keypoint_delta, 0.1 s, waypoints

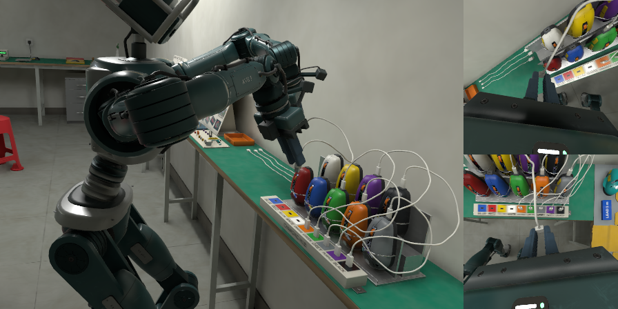R 158 255 860, 46 87 17, 54 -13 -83, 15. L 211 233 1152, 37 88 30, -30 42 -85, 11. Base. Camera 1307, 2 28 96, 100 -7 0

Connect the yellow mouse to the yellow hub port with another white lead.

R501501502507498486491502511 L501500502502496509496505490 B497490482
